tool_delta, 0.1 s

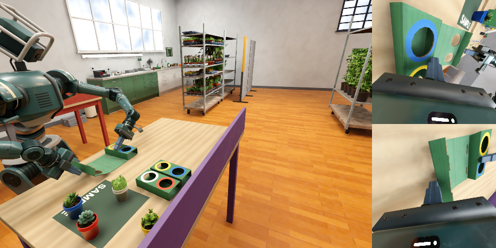R -491 455 644, 26 82 51, 36 -57 74, 0. L -393 449 845, -34 64 -69, -29 -77 -57, 0. Base. Camera 501, -2 36 93, 100 4 0

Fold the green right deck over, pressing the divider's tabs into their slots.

R500504508500500500500 L499496506501500500500 B500500500
